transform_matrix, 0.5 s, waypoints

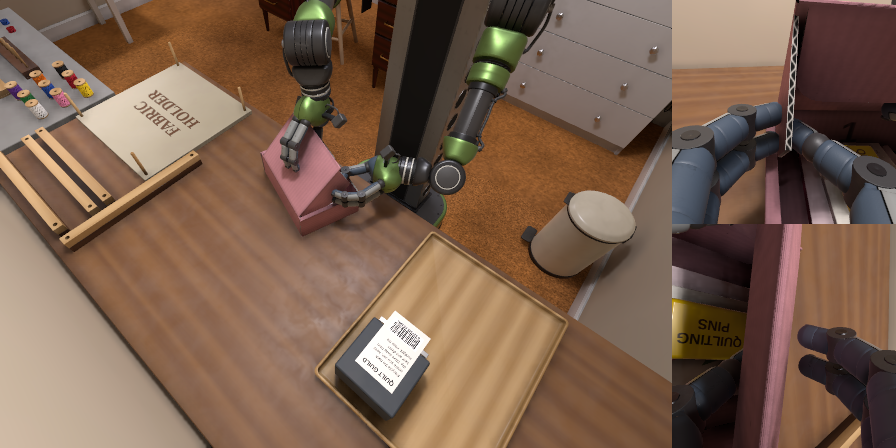R 489 12 125, 65 14 -75, 76 -7 64, 21, tips 0 -21 146, 12 18 146, -12 17 146. L 481 115 102, 89 -45 -9, -45 -89 0, 0, tips 0 7 145, 12 -8 146, -12 -8 147. Base. Camera 837 398 690, -42 -33 -84, -64 77 1
right matrix: -0.042 0.763 0.645 0.489 0.988 -0.066 0.142 0.012 0.151 0.643 -0.751 0.125; gripper: 0.021; thumb: 0.000 -0.021 0.146; index: 0.012 0.018 0.146; middle: -0.012 0.017 0.146
left matrix: 0.079 -0.448 0.891 0.481 -0.039 -0.894 -0.446 0.115 0.996 0.001 -0.088 0.102; gripper: 0.000; thumb: 0.000 0.007 0.145; index: 0.012 -0.008 0.146; middle: -0.012 -0.008 0.147
base: 0.000 0.000 0.000

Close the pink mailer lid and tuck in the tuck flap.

right matrix: -0.271 0.752 0.600 0.519 0.935 0.057 0.351 -0.006 0.230 0.656 -0.719 0.117; gripper: 0.017; thumb: 0.000 -0.016 0.144; index: 0.012 0.018 0.147
left matrix: 0.096 -0.330 0.939 0.489 -0.028 -0.944 -0.329 0.096 0.995 0.005 -0.100 0.101; thumb: 0.000 -0.002 0.141; index: 0.012 0.005 0.140; middle: -0.012 0.002 0.143
